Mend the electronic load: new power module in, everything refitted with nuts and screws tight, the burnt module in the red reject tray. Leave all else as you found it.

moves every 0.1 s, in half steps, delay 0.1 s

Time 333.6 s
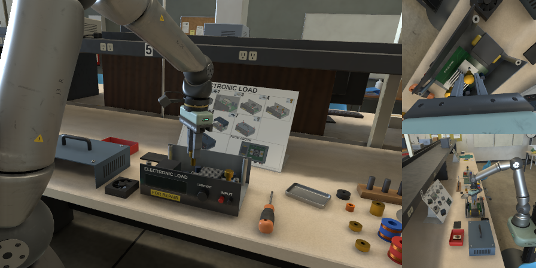C517 R499571422500600500455500589024e452477352

R500514500
hold
hold
hold
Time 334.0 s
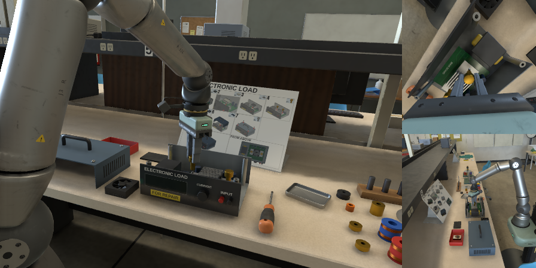C517 R498573422500600500455500589024e453478353

R500502500
R501506502
R503510501498500501500
R502510499
R500508500
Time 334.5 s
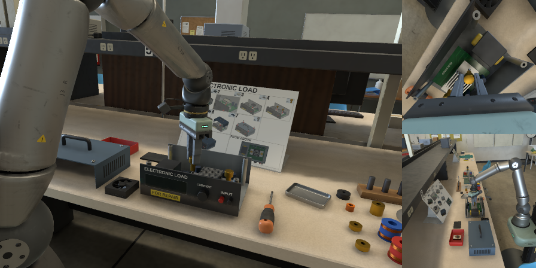C517 R499575422500600500455500589024e454478354

R498508501
R500510500
R500510500
R500510500
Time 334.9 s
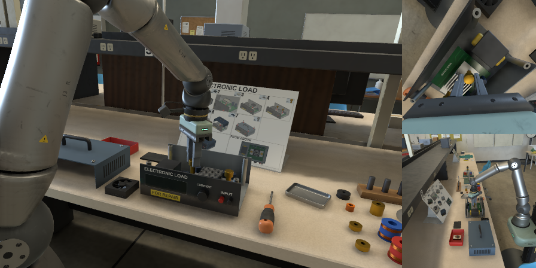C517 R499577422500600500455500589024e455478354

R500510500
hold
R500502500
hold
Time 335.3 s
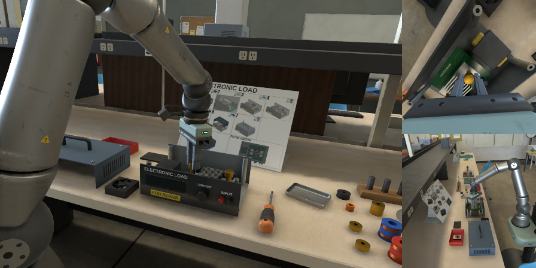C517 R499579422500600500455500589024e456478355

hold
R500502500500550500500
R500500500500600500500
R500500500500616500500
R500500500500618500500
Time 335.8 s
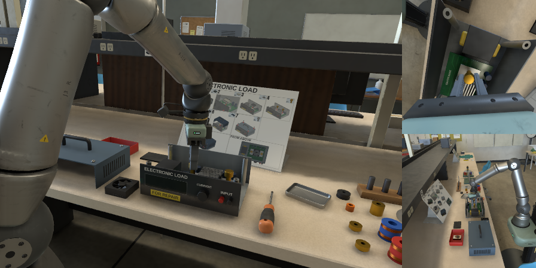C517 R499579422500600500502500600024e455478355

R500500500500618500500
R500500500500618500500
R500500500500618500500
R500500500500618500500
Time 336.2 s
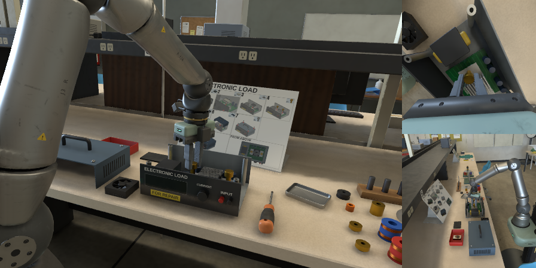C517 R499579422500600500579500561024e453478357

R500500500500618500500
R500500500500618500500
R500500500500618500500
R500500500500618500500
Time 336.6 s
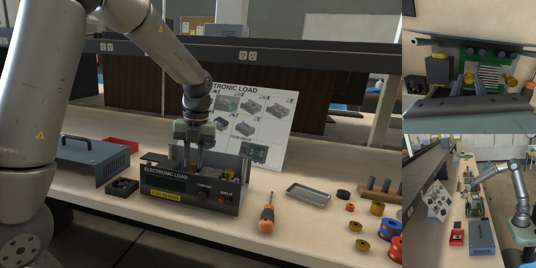C517 R499579422500600500597500476024e451478358

R500500500498618501500
R500500500498618501500
R500500500500618500500
R502500499500618500500
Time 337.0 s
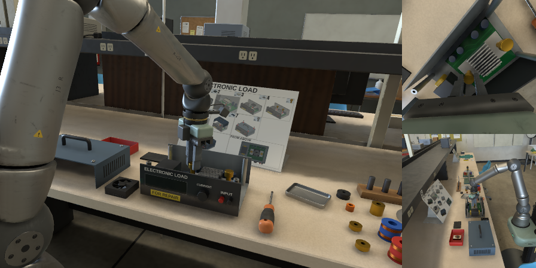C517 R499579422500600500542500409024e449478359

R502500499498618501500
R502500499500618500500
R502500499500616500500
R502500499498618501500e499500503
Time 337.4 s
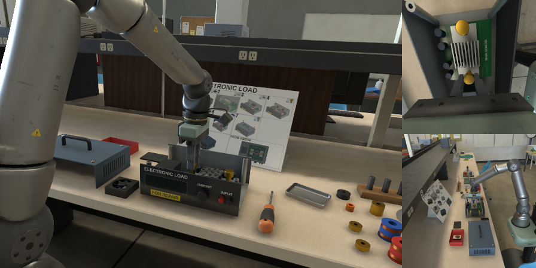C517 R499579422500600500456500410024e448478360

R502500499498618501500
R502500499498618501500
R502500499498618501500
R502500499498610501500
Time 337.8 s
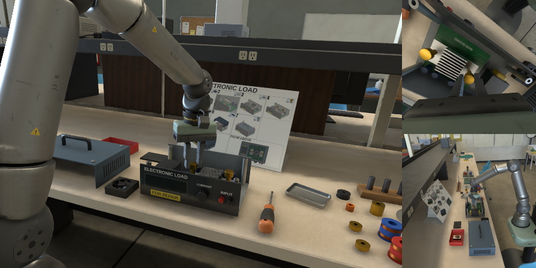C517 R499579422500600500402500479024e447478361

R502500499498568501500
R502500499500524500510
R500500500500504500500
R500502500
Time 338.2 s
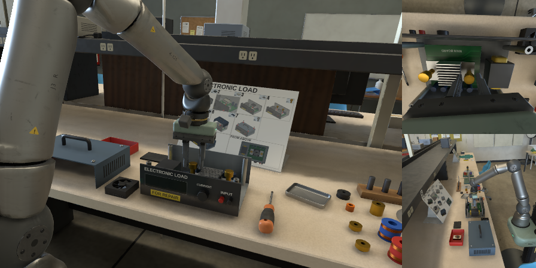C517 R499579422500600501402500521034e446478362

hold
R500500500500492500500
R500500500500450500500
R500500500500406500500
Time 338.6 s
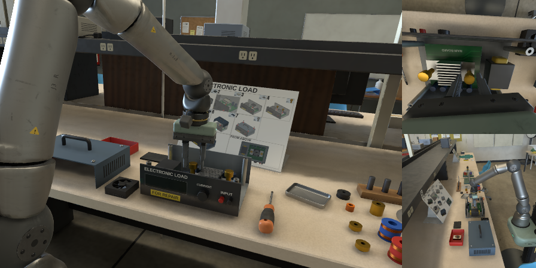C517 R499579422500600500401500513034e446478362

R500500500500386500500
R500500500500382500500
R500500500500382500500
R500500500500382500500
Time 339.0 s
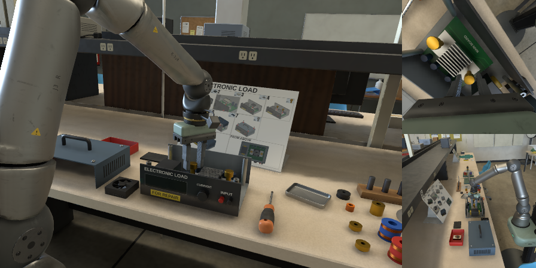C517 R499579422500600500425500434034e447478361

R500500500500382500500
R500500500500382500500
R500498500500382500500
R500500500500382500500
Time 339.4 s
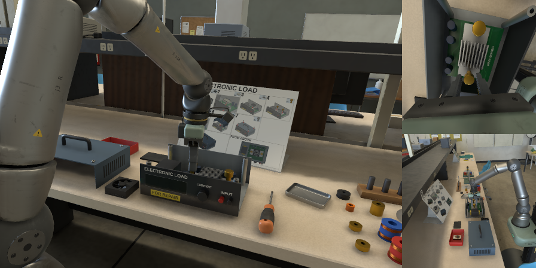C517 R499579422500600500505500400034e449478360

R500500500500382500500
R500500500500382500500
R500500500500382500500
R500500500500382500500
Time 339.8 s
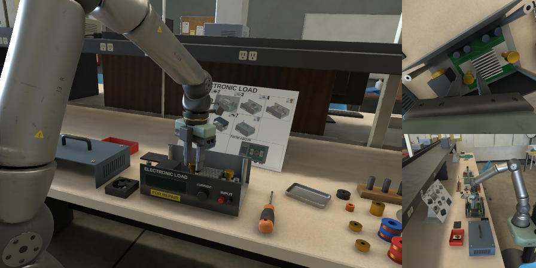C517 R499579422500600500581500442034e450478359

R500500500500382500500
R500500500500382500500
R500500500500384500500
R500500500500382500500
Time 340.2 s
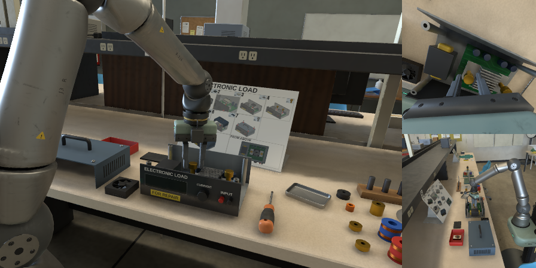C517 R499579422500600500596500527034e452478358

R500500500500382500500
R500500500500382500500
R500500500500382500500
R500500500500384500500e514502488
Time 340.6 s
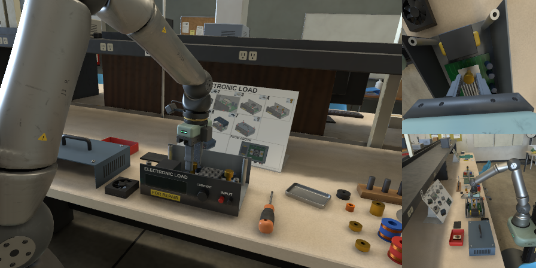C517 R499579422500600500539500592034e453478356

R500500500500382500500
R500500500500390500500
R498500501500432500500
R499500498501476502466
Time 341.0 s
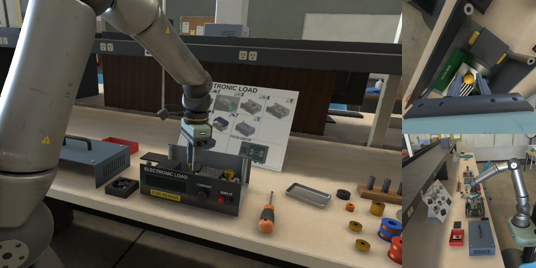C517 R499579422500600500459501591034e456479354

hold
R500500500
hold
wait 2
R500500500500550500500
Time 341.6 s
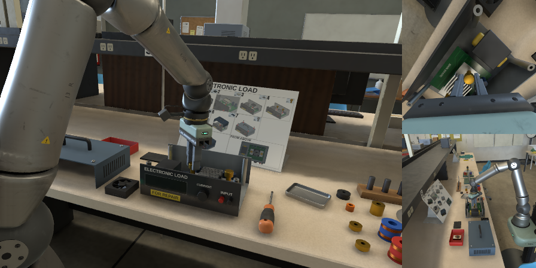C517 R499579422499600500455500589024e456479354

R500500500500600500500
R500500500500616500500
R500500500500618500500
R500500500500618500500
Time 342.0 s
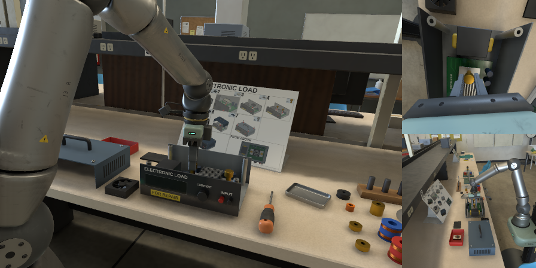C517 R499579422500600500524500597024e455479355

R500500500500618500500
R500500500498618501500
R500500500498618501500
R500500500500618500500
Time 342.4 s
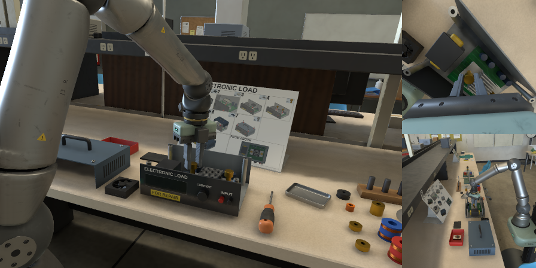C517 R499579422500600500591500542024e453478357

R500500500498618501500
R500500500498618501500
R500500500500618500500
R500500500500618500500
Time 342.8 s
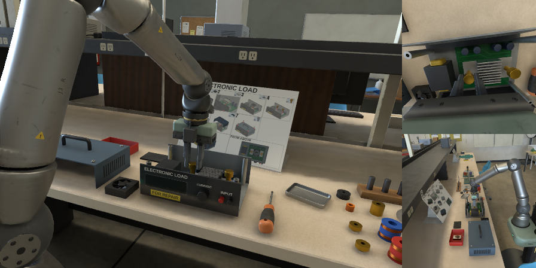C517 R499579422500600500589500455024e451478358

R500500500500618500500
R500500500500618500500
R502500499500618500500
R502500499500618500500
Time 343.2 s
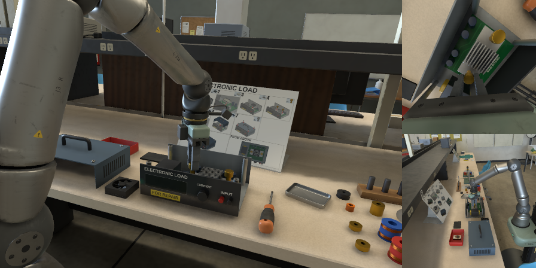C517 R499579422500600500521500402024e449478359

R502500499500618500500
R500500500500618500500
R500500500500618500500
R502500499500618500500
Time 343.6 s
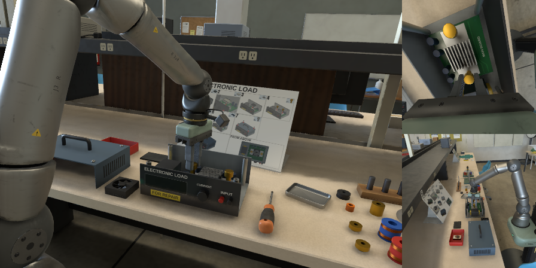C517 R499579422500600500436500423024e448478361

R502500499500618500500
R502500499500618500500
R502500499500610500500
R500500500500568500500
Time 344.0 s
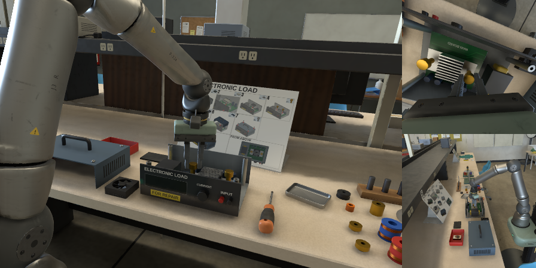C517 R499579422500600500400500501024e446478362

R500500500500524500510
hold
hold
hold
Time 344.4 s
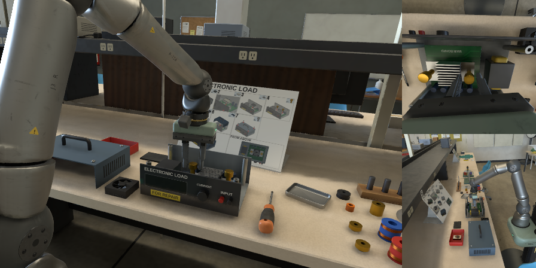C517 R499579422500600500402500521034e445479362

R500500500500490500500
R500500500500450500500
R500500500500406500500
R500500500500386500500
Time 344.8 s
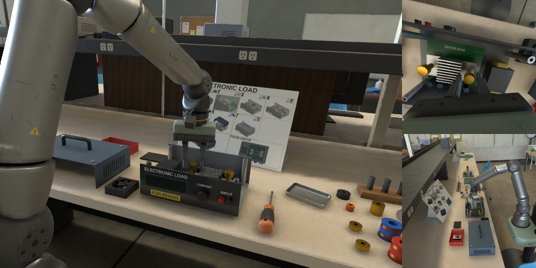C517 R499579422500600500400500495034e445478362

R500500500500382500500
R500500500500382500500
R500500500500382500500
R500500500500382500500
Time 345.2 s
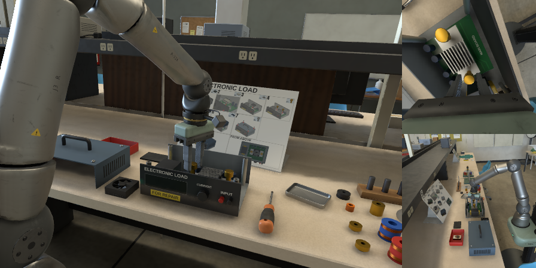C517 R499579422500600500441500419034e447478361

R500500500500382500500
R500500500500382500500
R500500500500382500500
R500500500500382500500e514500492
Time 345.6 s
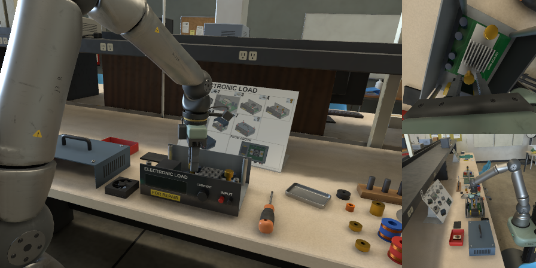C517 R499579422500600500527500404034e449478360

R500500500500382500500
R502500499500382500500
R500500500500382500500
R500500500500384500500
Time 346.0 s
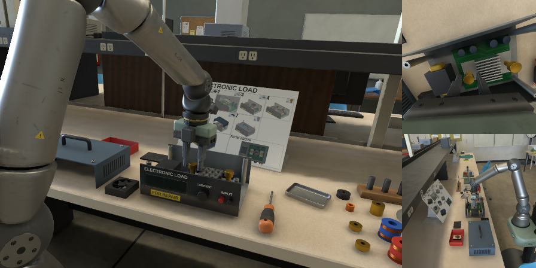C517 R499579422500600500592500461034e451478358

R500500500500384500500
R500500500500382500500
R500500500500382500500
R500500500500382500500
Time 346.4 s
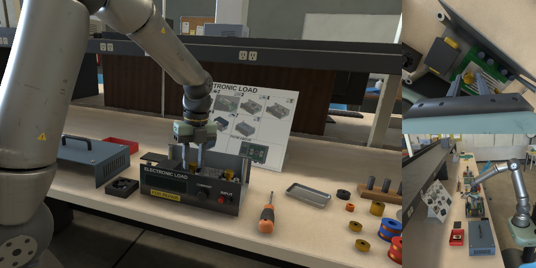C517 R499579422499600500588501548034e453478357

R500500500500382500500
R500500500502382499500
R500500500502382499500
R500500500500384500500
